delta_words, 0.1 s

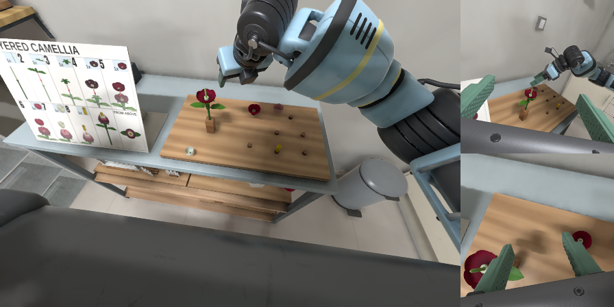R 11 255 408, -21 81 55, 94 0 35, 65. L -331 80 231, 84 7 53, 54 -7 -84, 110. Base. Camera 447, 0 85 53, 100 0 0

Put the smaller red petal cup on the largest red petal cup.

R right 34 down 31 away 18 tipaway 1 cw 3 tipleft 1 L right 0 B500500500
